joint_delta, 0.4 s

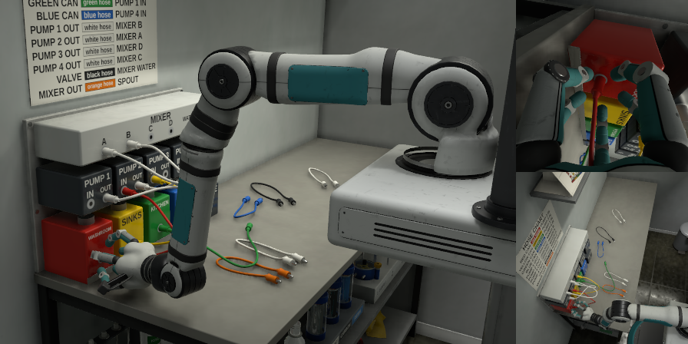R joints -8 83 88 22 -72 43, 751 4 58, 96 -23 -18, -5 -73 68, 51, tips 0 -32 147, 30 -10 146, 19 26 147, -21 29 147, -31 -10 147. Torso joints 878. Base. Camera -107 931 641, 45 -84 -29, -88 -48 3

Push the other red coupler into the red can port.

R482485515536510494493t500506500i495502500m497496500r502497500l505502500 B500500500
